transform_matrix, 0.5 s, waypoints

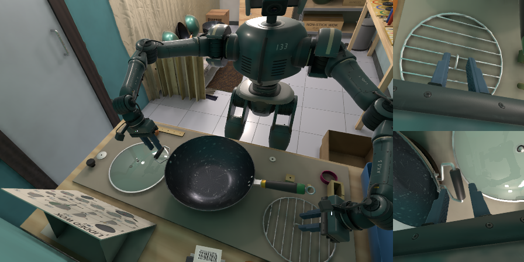R 531 -322 136, 0 33 -94, 0 -94 -33, 34. L 602 247 67, -1 -59 -80, -100 -1 1, 28. Base. Camera 954 110 748, -63 -35 -69, -39 91 -10
right matrix: 1.000 0.002 -0.003 0.531 0.003 -0.944 0.331 -0.322 -0.002 -0.331 -0.944 0.136; gripper: 0.034
left matrix: 0.012 -1.000 -0.006 0.602 -0.804 -0.006 -0.594 0.247 0.594 0.012 -0.804 0.067; gripper: 0.028
base: 0.000 0.000 0.000

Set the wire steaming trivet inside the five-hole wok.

left matrix: 0.012 -1.000 -0.008 0.603 -0.806 -0.005 -0.592 0.247 0.592 0.013 -0.806 0.037; gripper: 0.021
base: 0.000 0.000 -0.001
